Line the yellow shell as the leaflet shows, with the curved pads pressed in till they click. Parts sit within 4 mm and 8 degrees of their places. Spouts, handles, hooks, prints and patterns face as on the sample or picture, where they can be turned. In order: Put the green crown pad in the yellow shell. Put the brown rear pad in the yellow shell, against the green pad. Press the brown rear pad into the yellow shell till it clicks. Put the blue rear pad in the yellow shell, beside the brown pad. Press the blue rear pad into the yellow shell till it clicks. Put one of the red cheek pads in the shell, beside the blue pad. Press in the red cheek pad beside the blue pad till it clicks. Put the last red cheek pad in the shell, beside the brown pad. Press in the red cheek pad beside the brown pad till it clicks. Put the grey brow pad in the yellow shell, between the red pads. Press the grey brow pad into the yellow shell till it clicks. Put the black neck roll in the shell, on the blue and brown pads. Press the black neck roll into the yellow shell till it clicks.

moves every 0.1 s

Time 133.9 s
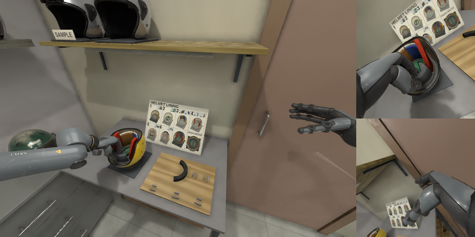C534 R596559335413524544543490590096t517487622i529606623m506607625r482607621e605612228 L428626355509600501467504406009t516467623i524443625m506441624r487458557e378541259

L501503502
L500505500t504478492i499514494r500499500
L500504500
L499503500500501500500
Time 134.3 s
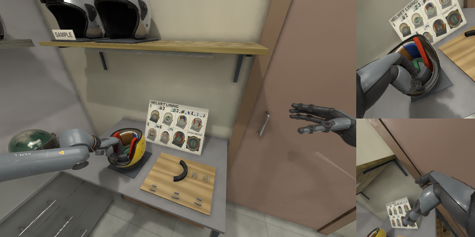C534 R596559335413524544543490590096t517487622i529606623m506607625r482607621e605612228 L428628356510600500469503405009t517468623i524443625m506441624r486457557e378542261

L498502501500503500500
L498501501500504500500
L499502501500503500500
L500503500500501501500
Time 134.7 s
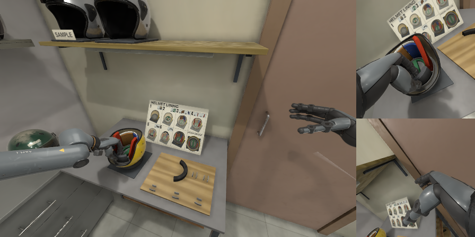C534 R596559335413524544543490590096t517487622i529606623m506607625r482607621e605612228 L428629356510600500465503407009t517468623i524443625m506441624r486457557e378541261

L501503499501499503500
L502503499502498503500
L503505499502498503500
L503504499501499503500
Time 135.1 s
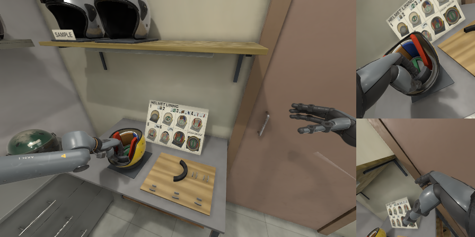C534 R596559335413524544543490590096t517487622i529606623m506607625r482607621e605612228 L428630356506600502466504406009t517468623i524443625m506441624r486457557e378543261

hold
hold
L500500500
hold
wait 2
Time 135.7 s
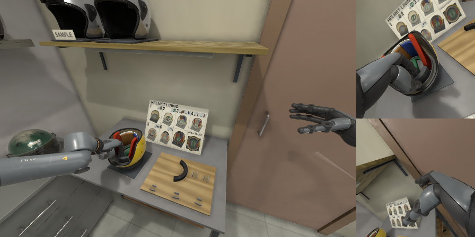C534 R596559335413524544543490590096t517487622i529606623m506607625r482607621e605612228 L429631356504600502467503406009t517468623i524443625m506441624r486457557e378544262

Lt502489497i499507498m500505498
Lt500499500i500501500m500501500
Lt500501500i500499500m500499500
Lt500501500i500499500m500498500
Lt500501499i500498499m500498499
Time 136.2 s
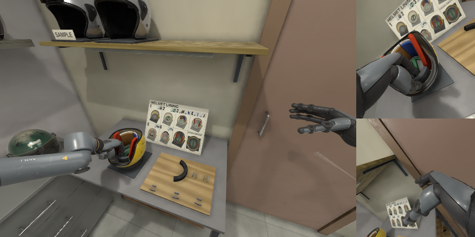C534 R596559335413524544543490590096t517487622i529606623m506607625r482607621e605612228 L429631356504600502466503406013t517470624i525441625m506439625r486457557e378544262

Lt500502500i500497500m500497500
Lt500503500
Lt500502500i500497500m500498500
L500499500t500499500i500496500r500501504
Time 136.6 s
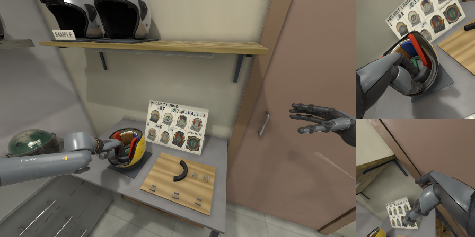C534 R596559335413524544543490590096t517487622i529606623m506607625r482607621e605612228 L429631356504600502466503406018t516472623i525439625m506437624r486457557e378544262

L500497499m500499500r500503506
L500493499r500503507
L500490500500501501500r500501506e501492499
L500491500499502502500r500500504
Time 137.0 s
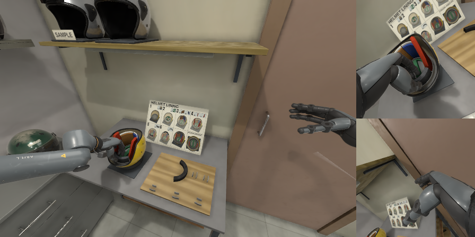C534 R596560335413524544543490590096t517487622i529606623m506607625r482607621e605613228 L429628356503600502465503406018t517471623i525435625m506436624r487460565e378542261

L500493499498504503500
L500495498497504503500
Lr500500501
hold
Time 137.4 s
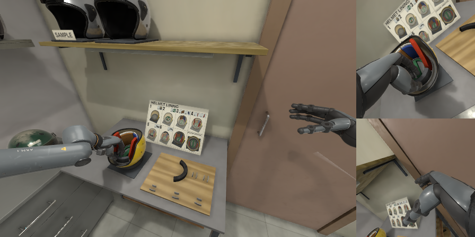C534 R596560335413524544543490590096t517487622i529606623m506607625r482607621e604612228 L428626355500600499462499408018t517471623i525435625m506436624r487460567e379540262

hold
Lt500498500i500505499m500502500
Lt500496500i499507499m500505500
L500499500
Lt500496500i500504500m500505500
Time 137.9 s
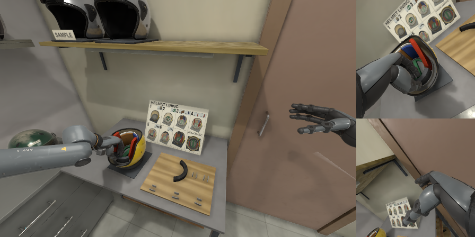C534 R596560335413524544543490590096t517487622i529606623m506607625r482607621e604613228 L428626355500600499462499408011t517468623i525441624m506440624r487460567e379540262

Lt500496500i500504500m500505500
Li500504500m500505500
Lt500496500i500504500m500505500
Lt500496500i500504500m500500499
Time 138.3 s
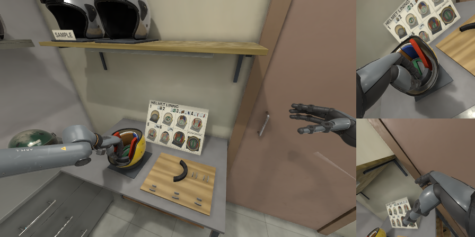C534 R596560335413524544543490590096t517487622i529606623m506607625r482607621e604612228 L428626355500600499462499408002t517464623i524445624m506445625r487460567e379540262

Lt500496500m500499500
Lt500496500i500503500
Lt500499500i500501500
Lt501495498i500503499m500503499r500500499
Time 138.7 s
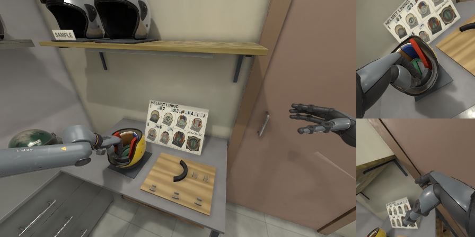C534 R596560335413524544543490590096t517487622i529606623m506607625r482607621e605613228 L428626355500600499462499408000t517460624i524448625m506444625r487460567e379540262

L500501500r500500498
L500503500
L500505500t500499499i500501499m500501499r500500497
L499507499t500499500r500500497
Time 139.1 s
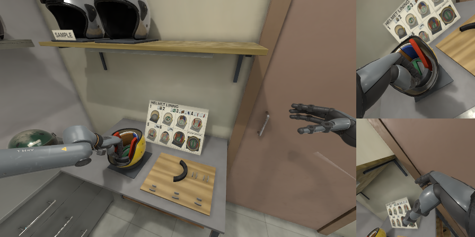C534 R596560335413524544543490590096t517487622i529606623m506607625r482607621e604613228 L429626355500600500462500408000t517459623i524448625m506445624r487460565e379540262

L498508499
L498510499t501496499i500503499m500502500
L498512499
L498514499499500500500r500500501
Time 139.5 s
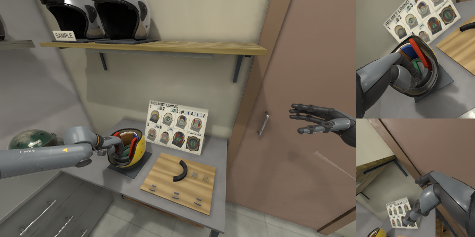C534 R596560335413524544543490590096t517487622i529606623m506607625r482607621e604613229 L428627356500600500461500408000t517459623i524448624m506445624r487460562e379541263

L498516498
L498518498
L497521498
L497523498
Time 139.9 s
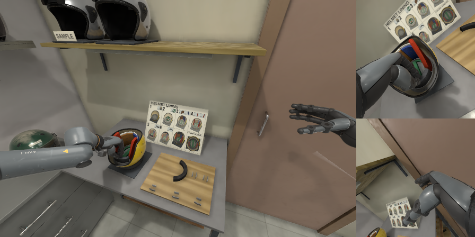C534 R596560335413523544543490590096t517487622i529606623m506607625r482607621e604613229 L429627357500600502461502408000t517460623i524448624m506446624r487460563e378541264

L497525498
L498503503499500500500
hold
L499504504
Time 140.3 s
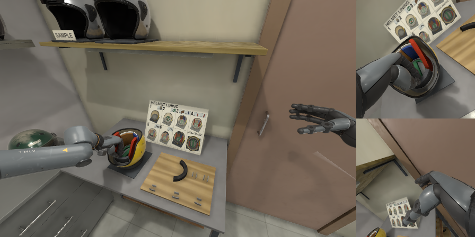C534 R596560335413524544543490590096t517487622i529606623m506607625r482607621e604613228 L429626357500600501461501408000t517461623i524449624m506447624r487460563e379541262

hold
hold
hold
L498504500499500499500
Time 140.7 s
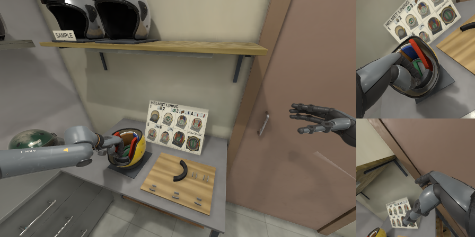C534 R596559335413524544543490590096t517487622i529606623m506607625r482607621e604613229 L429627357500600501461501408000t517461623i524449624m506447624r487460563e379541263

L498504498498500499500
L498502498
L498500498
hold
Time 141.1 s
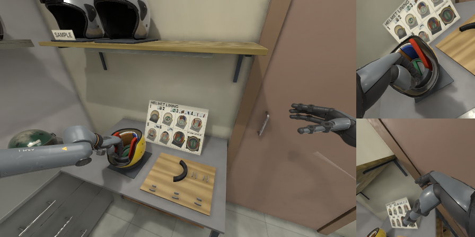C534 R596560335413524544543490590096t517487622i529606623m506607625r482607621e604612228 L428627356500600500461500408000t517459623i524448624m506446624r487460563e379540262

R499500500 L498500499
hold
Lm500502499
L499500499i500502499
L499498499t500503500i500496501m500496500r500500501
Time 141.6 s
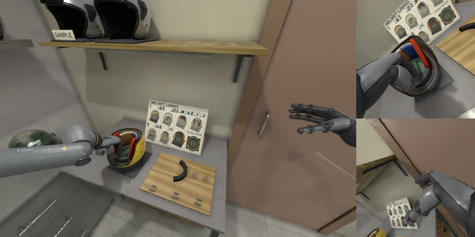C534 R595560335413524544543490590096t517487622i529606623m506607625r482607621e604612228 L428626355500600500461500408000t517459623i524448624m506445624r487460563e379540262

L499494498t500515501i501490500m500486500r500500502
L501488496500503500500t500523501i502479501m500481500r500500503
L505483493499507500500t500521501i501484500m500482500
R501500499 L510478490499513501500i501485500r500500502
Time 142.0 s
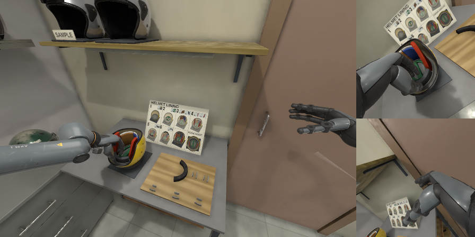C534 R596560335413524544543490590096t517487622i529606623m506607625r482607621e605613228 L428623354500600499458499409026t517475624i525434625m506431624r487460565e379538259

L515475487499518501500
L522475484499522500500
L528479484499524500500i500498500
L534485486500524499500
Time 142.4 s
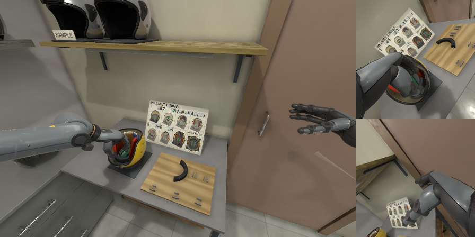C534 R596560335413524544543490590096t517487622i529606623m506607625r482607621e604613228 L437612347499600498431498428043t517483624i526424625m506423624r487460567e379535258

L539492491500523499500e507496517
L542501496500522499500e511498526
L544508500501520499500e514502532
L544514503501518499500
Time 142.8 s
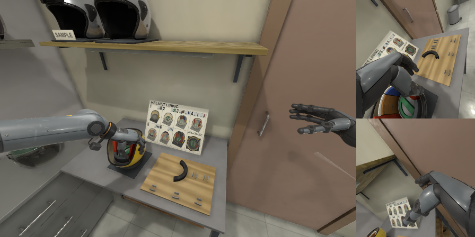C534 R596560335413524544543490590096t517487622i529606623m506607625r482607621e604613228 L455611345500600499411500454043t517483624i526424625m506423624r487460567e383534268

L544517504500518499500
L544520504500518499500
L545522504501518499500
L544523504501518500500e528517535
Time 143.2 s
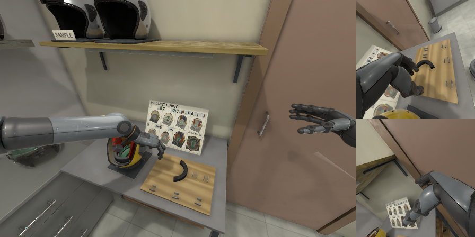C534 R596560335413524544543490590096t517487622i529606623m506607625r482607621e604613228 L472619346501600499403501477043t517483624i526424625m506423624r487460567e393541284

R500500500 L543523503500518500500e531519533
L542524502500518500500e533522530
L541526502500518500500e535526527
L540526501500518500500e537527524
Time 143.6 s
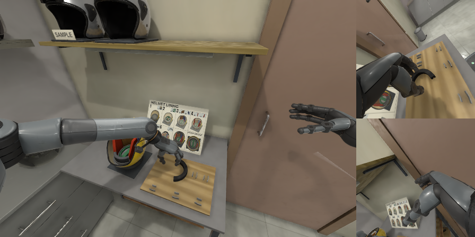C534 R596560335413524544543490590096t517487622i529606623m506607625r482607621e604612228 L493630347501600499400501508043t517483624i526424625m506423624r487460567e407550298

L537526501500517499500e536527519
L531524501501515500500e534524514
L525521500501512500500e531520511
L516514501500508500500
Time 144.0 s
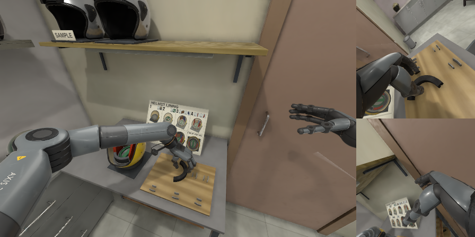C534 R596560335413524544543490590096t517487622i529606623m506607625r482607621e604613228 L506640348501600499404501529043t517483624i526424625m506423624r487460567e423561304

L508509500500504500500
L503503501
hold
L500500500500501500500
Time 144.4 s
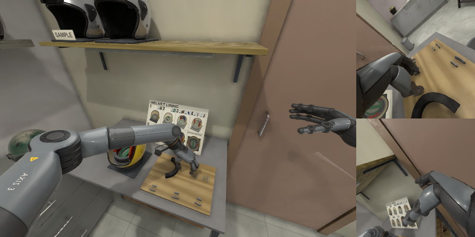C534 R596560335413524544543490590096t517487622i529606623m506607625r482607621e605613228 L510643348501600499406501534043t517483624i526424625m506423624r487460567e426563305

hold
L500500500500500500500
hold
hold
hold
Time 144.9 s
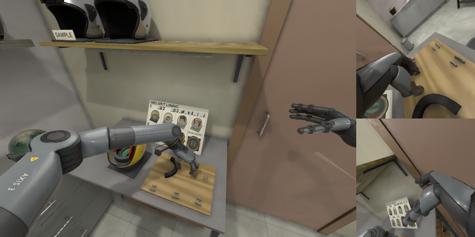C534 R596560335413524544543490590096t517487622i529606623m506607625r482607621e605613228 L510643348501600499406501535043t517483624i526424625m506423624r487460567e426563305

L497500501500499500500
L493500503
L487500506500498500500
L482499508500497500500
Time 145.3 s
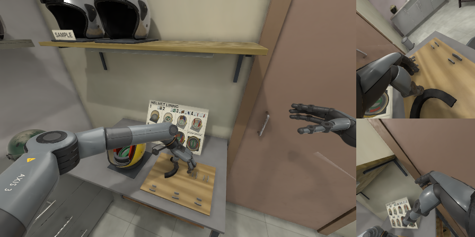C534 R596560335413524544543490590096t517487622i529606623m506607625r482607621e604613228 L507643349501600499406501533043t517483624i526424625m506423624r487460567e424563305

L480499509501496500500
L482499508501497500500
L486499507500498500500
L491500505500498500500
